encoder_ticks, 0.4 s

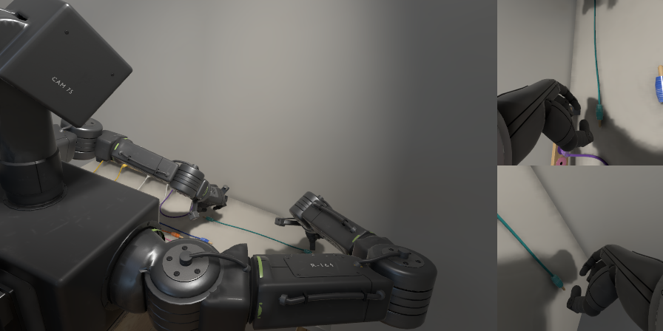R joints 95 66 -112 106 44 -60 52, 549 -369 41, 0 -32 -95, 100 0 0, 10, tips 14 23 90, 14 56 92, 5 37 63, -8 34 55, -18 33 50. L joints 81 16 -98 101 35 -73 44, 530 -42 36, 31 32 -90, -72 70 0, 10, tips 15 -24 91, 15 -56 92, 6 -37 62, -8 -34 55, -18 -33 50. Torso joints 639. Base. Camera -172 -333 647, 84 23 -50, 35 -92 16
3129,2802,773,3259,2548,1367,2642,10,14,23,90,14,56,92,5,37,63,-8,34,55,-18,33,50,2967,2225,938,3202,2442,1219,2553,10,15,-24,91,15,-56,92,6,-37,62,-8,-34,55,-18,-33,50,639,0,0,2048

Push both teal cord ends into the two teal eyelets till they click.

3130,2802,774,3260,2549,1366,2641,10,14,23,91,14,56,91,5,37,62,-8,34,56,-17,33,49,3025,2161,887,3164,2510,1114,2772,10,15,-24,91,15,-56,91,6,-37,62,-8,-34,55,-18,-33,50,638,0,0,2048
